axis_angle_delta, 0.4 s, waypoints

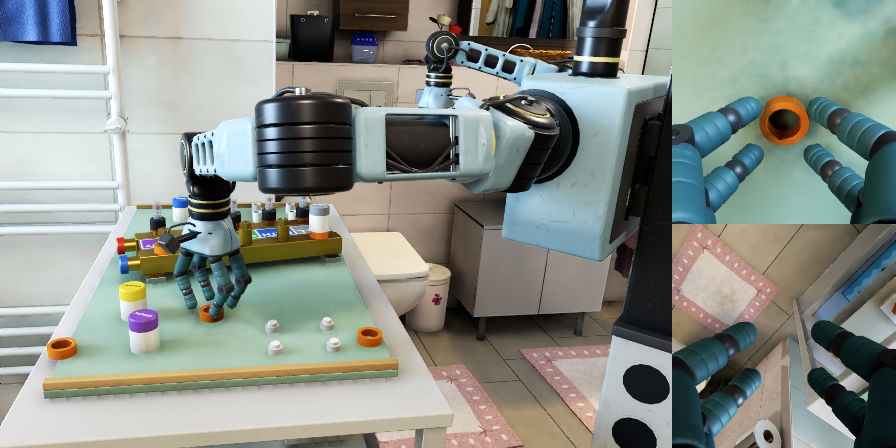R 473 -309 188, 0 0 -100, -1 100 0, 34, tips 18 -25 131, 19 25 131, -19 25 131, -19 -24 131. L 440 386 40, 0 1 -100, 99 10 0, 29, tips 19 23 131, 19 -23 131, -19 -22 131, -19 22 131. Base. Camera -203 913 432, 59 -75 -31, -78 -62 4

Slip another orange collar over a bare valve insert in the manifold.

right position: 0.0 0.0 0.0; gripper: 3.4; thumb: 0.0 0.0 0.0; index: 0.0 0.0 0.0; middle: 0.0 -0.1 0.0; ring: 0.0 0.0 0.0
left position: 0.0 0.1 -1.1; rotation: -0.37 -0.19 -0.91 0.5; gripper: 2.8; thumb: 0.0 -0.1 0.0; index: 0.0 0.1 0.0; middle: 0.0 0.0 0.0; ring: 0.0 0.1 0.0
base: 0.0 0.0 0.0
